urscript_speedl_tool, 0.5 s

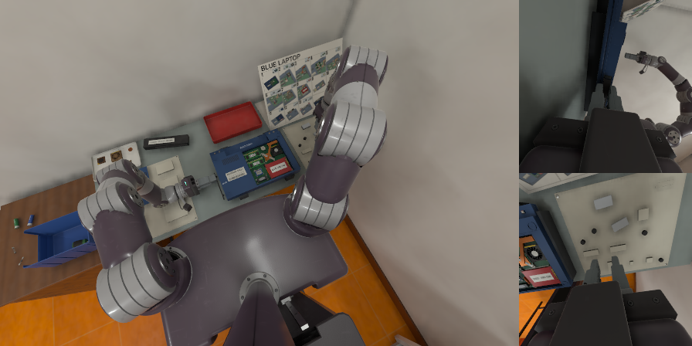R 261 724 538, 0 100 0, 92 0 40, 24. L -197 820 333, 91 9 41, 9 -100 4, 12. Base. Camera 862, 0 91 40, 100 0 0

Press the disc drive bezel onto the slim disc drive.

speedl(in_tool([0.000, 0.000, 0.000, 0.00, 0.00, 0.00]), a=5) # right
rq_move(191) # right
speedl(in_tool([-0.002, 0.000, 0.018, 0.00, 0.09, -0.02]), a=5) # left
rq_move(231) # left
set_base([0.000, 0.000, 0.000])
